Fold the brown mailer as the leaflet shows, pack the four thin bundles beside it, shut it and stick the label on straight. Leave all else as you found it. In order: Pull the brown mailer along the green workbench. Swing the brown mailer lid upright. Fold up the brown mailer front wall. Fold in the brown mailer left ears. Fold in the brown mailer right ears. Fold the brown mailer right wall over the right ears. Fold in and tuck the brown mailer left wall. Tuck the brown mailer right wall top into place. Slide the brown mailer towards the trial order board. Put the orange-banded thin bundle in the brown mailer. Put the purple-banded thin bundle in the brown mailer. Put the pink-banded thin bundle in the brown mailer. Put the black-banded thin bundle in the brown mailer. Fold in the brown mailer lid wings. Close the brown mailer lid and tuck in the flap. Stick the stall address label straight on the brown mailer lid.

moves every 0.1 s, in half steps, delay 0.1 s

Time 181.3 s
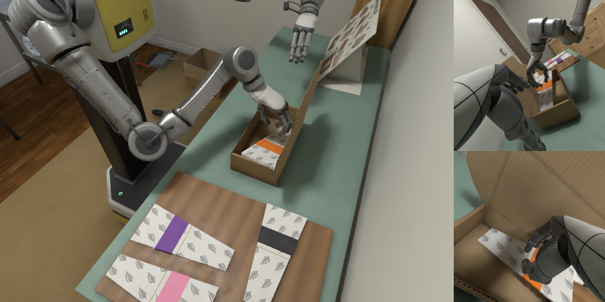C549 R534655411499600500590500456039t516532632i524579635m507594636r489591632e442640380 L559631472489591459525542587104t509511633i525389635m506387634r489386631e512609574

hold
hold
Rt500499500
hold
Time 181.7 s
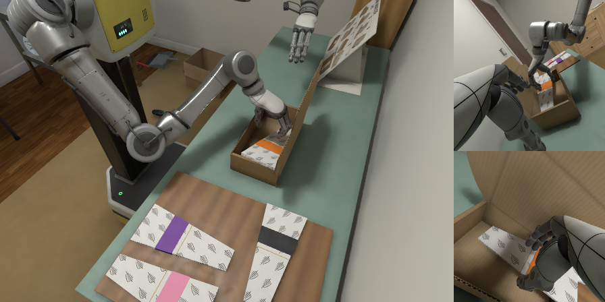C549 R534656411500600500590500457059t513514634i525589636m507589636r488589631e441641380 L558630472489591459525542587104t509511633i525389635m506387634r489386631e512609574

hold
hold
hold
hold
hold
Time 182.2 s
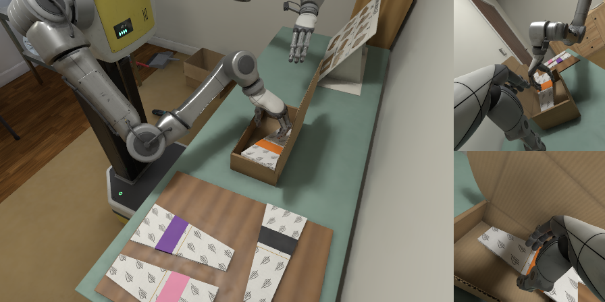C549 R534656411500600500590500457059t512513634i525589636m507589636r488589631e441641380 L558630472489591459525542587104t509511633i525389635m506387634r489386631e512609574

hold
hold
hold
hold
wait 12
